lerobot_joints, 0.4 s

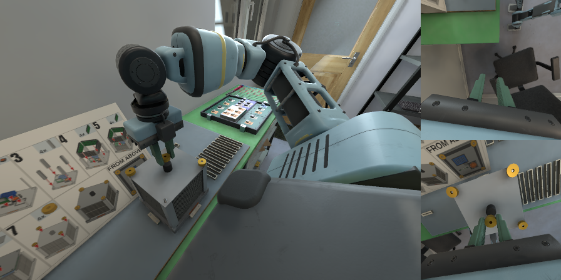R joints -28 130 77 119 113 -90 -109, 423 -219 1016, -1 0 -100, -9 -100 0, 23. L joints 151 79 -85 122 116 -116 126, 346 381 1083, 0 0 -100, -97 25 0, 26. Torso joints 363. Base. Head -55 38. Camera 178 -71 1277, 45 -65 -62, -82 -57 0
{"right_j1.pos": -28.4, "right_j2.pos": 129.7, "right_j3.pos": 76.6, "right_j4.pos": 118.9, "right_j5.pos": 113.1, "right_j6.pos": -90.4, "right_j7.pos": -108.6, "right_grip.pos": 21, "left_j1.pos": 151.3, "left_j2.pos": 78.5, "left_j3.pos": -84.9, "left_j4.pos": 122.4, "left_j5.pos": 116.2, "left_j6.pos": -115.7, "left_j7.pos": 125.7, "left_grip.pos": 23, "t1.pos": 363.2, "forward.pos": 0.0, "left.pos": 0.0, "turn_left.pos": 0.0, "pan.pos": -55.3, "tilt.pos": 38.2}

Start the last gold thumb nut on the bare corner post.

{"right_j1.pos": -29.5, "right_j2.pos": 133.2, "right_j3.pos": 80.8, "right_j4.pos": 123.9, "right_j5.pos": 115.0, "right_j6.pos": -89.8, "right_j7.pos": -135.8, "right_grip.pos": 0, "left_j1.pos": 151.2, "left_j2.pos": 78.5, "left_j3.pos": -84.9, "left_j4.pos": 122.4, "left_j5.pos": 116.2, "left_j6.pos": -115.7, "left_j7.pos": 125.7, "left_grip.pos": 23, "t1.pos": 363.5, "forward.pos": 0.0, "left.pos": 0.1, "turn_left.pos": 0.0, "pan.pos": -55.3, "tilt.pos": 38.2}
